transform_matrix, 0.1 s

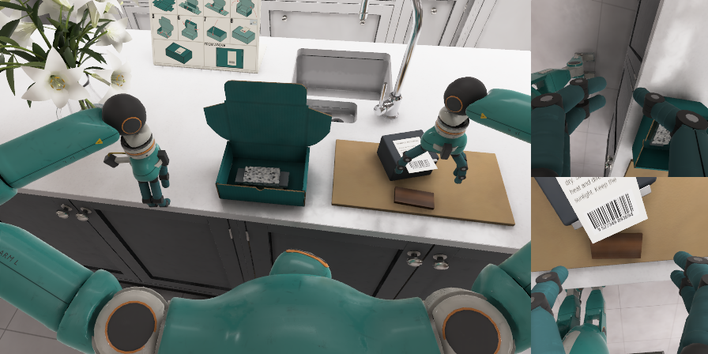R 433 -340 129, 0 -3 -100, -18 -98 3, 118, tips 0 -68 146, 12 67 147, -12 67 147. L 353 286 178, 0 -1 -100, 100 0 0, 30, tips 0 24 145, 12 -22 146, -12 -23 146. Base. Camera -99 15 824, 60 5 -80, 2 -100 -5
right matrix: 0.983 -0.184 0.002 0.433 -0.184 -0.983 -0.028 -0.340 0.007 0.027 -1.000 0.129; gripper: 0.118; thumb: 0.000 -0.068 0.146; index: 0.012 0.067 0.147; middle: -0.012 0.067 0.147
left matrix: 0.002 1.000 0.003 0.353 1.000 -0.002 -0.005 0.286 -0.005 0.004 -1.000 0.178; gripper: 0.030; thumb: 0.000 0.024 0.145; index: 0.012 -0.022 0.146; middle: -0.012 -0.023 0.146
base: 0.000 0.000 0.000

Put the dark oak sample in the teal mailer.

right matrix: 0.981 -0.192 0.001 0.433 -0.192 -0.981 -0.028 -0.338 0.007 0.027 -1.000 0.113; thumb: 0.000 -0.069 0.145
left index: 0.012 -0.023 0.146
